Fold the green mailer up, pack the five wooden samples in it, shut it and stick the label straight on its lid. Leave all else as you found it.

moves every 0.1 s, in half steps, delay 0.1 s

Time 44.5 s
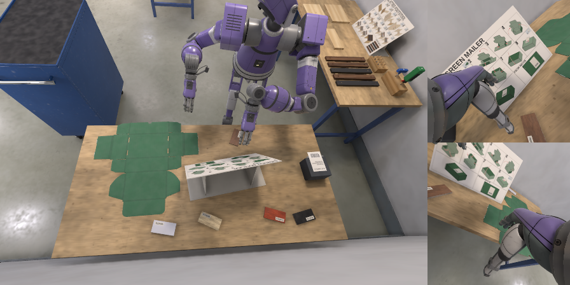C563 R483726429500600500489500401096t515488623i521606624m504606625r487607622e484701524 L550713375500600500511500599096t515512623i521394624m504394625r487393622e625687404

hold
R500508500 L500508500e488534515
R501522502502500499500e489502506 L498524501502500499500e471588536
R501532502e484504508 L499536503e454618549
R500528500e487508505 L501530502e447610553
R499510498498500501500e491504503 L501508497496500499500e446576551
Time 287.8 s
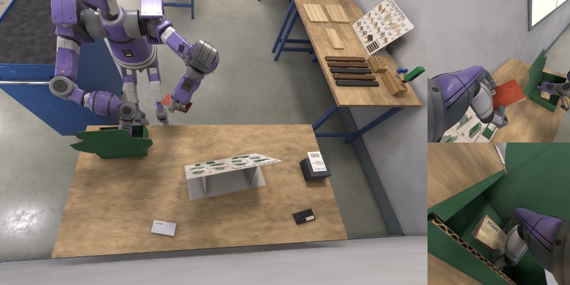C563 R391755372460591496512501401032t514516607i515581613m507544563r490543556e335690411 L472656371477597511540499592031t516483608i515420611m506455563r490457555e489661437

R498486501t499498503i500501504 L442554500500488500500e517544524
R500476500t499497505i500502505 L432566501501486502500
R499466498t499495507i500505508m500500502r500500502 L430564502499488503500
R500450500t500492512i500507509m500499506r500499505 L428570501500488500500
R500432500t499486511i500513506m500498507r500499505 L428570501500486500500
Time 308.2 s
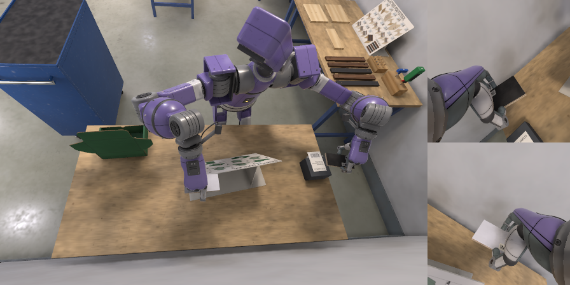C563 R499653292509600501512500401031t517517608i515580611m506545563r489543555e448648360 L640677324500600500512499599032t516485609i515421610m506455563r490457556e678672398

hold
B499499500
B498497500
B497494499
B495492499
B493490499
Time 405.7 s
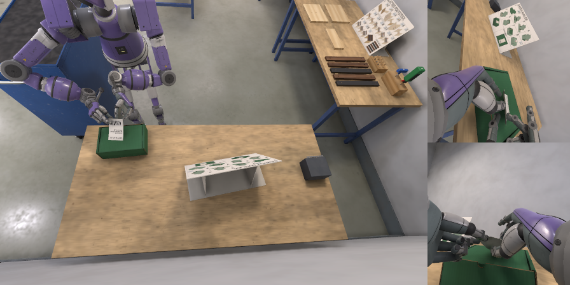C563 R378725391576545453502426433037t515526624i524604625m506552626r490540566e279683429 L389725396472521406410459518005t515468624i516439625m506456574r490460566e442726475

Rt500503500
Rt500503500
Rt500503500
Rt500503500 L499500498
Rt500503500
Lt500500501
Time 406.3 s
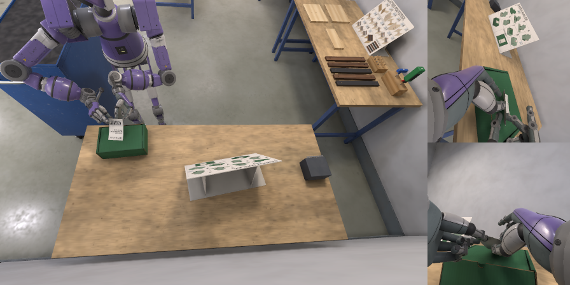C563 R378725391576545453502426433032t515531624i524604625m506551625r490540566e279683429 L389725396472521406410459518005t515468624i516439625m506456574r490460566e442726475

Rt499503500
hold
Rt500503500
Rt500503500
Rt500503500
Rt500503500 Lt500500499
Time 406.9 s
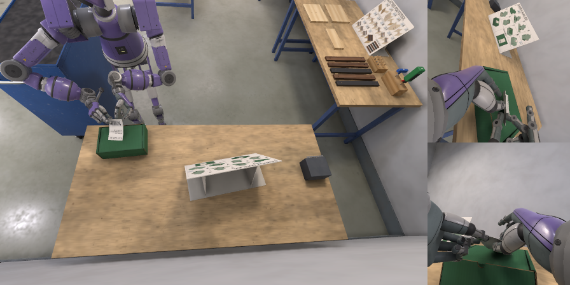C563 R378725391576545453502426433027t515536624i524604625m506551625r490540566e279683429 L389725396472521406410459518005t515468625i516439625m506456574r490460566e441726475

Rt500504500i497499501m500502500
Rt500504499i498502499m499503500
Ri499493502m499502500
Rt500502499i503493502m499500499
Rt500503499i503493502
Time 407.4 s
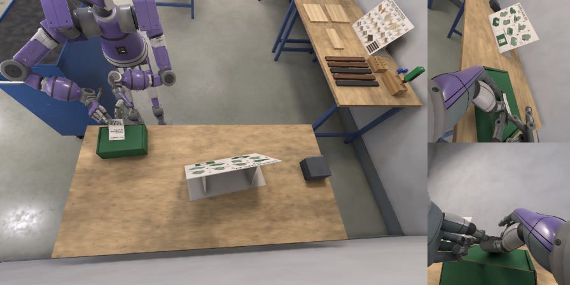C563 R378725391576545453502426433022t515541624i522601626m505553626r490540566e279683429 L389725396472521406410459518005t515468624i516439625m506456574r490460566e441726475

Ri502493502m499499499
Rt499504498i500493501m499498498
Ri500493501m499497498
Rt499503499i499493501m500497498
Rt499503499i499493501m501497498
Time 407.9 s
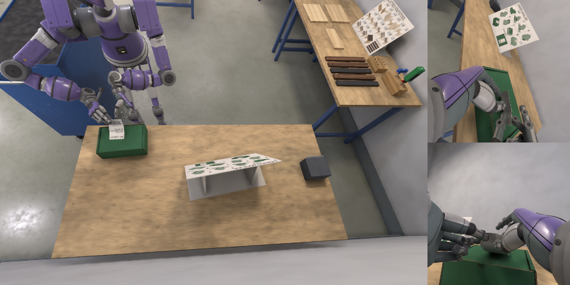C563 R378725391576545453502426433011t515544622i524588629m504552624r490540566e279683429 L389725396472521406410459518005t515468624i516439625m506456574r490460566e441726475

Ri499493500
Rt499501499i500493500m501496497
Rt499500500i500493500
Rt500494502i500501500m501501500
Rt502507497i500517498m501499500r500500499
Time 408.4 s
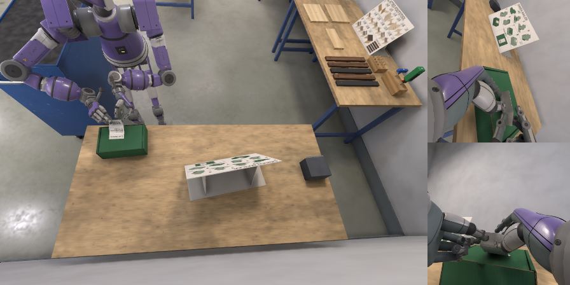C563 R378725391576545453502426433005t515544622i523577629m505551622r490540566e279683429 L389725396472521406410459518005t515468624i516439625m506456574r490460566e441726475

Rt503519491i500511499m500495498r500500497
Rt503526487i499502500m500491496
Ri499493500m499488493r500500497
Rt500513492m500491495r500500497
Rt498506497i500496500m499495498
